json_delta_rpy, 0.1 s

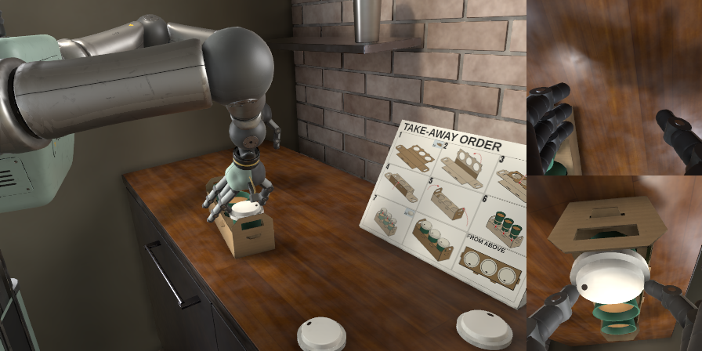R 478 110 1015, -3 43 -90, -100 -8 0, 68, tips 0 -47 144, 23 91 138, 0 39 146, -23 92 138. L 605 442 1052, 0 0 -100, 100 0 0, 89, tips 0 54 145, 23 -54 147, 0 -53 147, -23 -52 147. Base. Camera 321 -831 1452, 21 91 -36, 96 -25 -8

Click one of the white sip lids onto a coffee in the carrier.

{"right": {"grip": 0.58, "thumb": {"thumb_x": 0.0, "thumb_y": -2.6, "thumb_z": -0.3}, "middle": {"middle_x": 0.0, "middle_y": 1.3, "middle_z": -0.5}}}
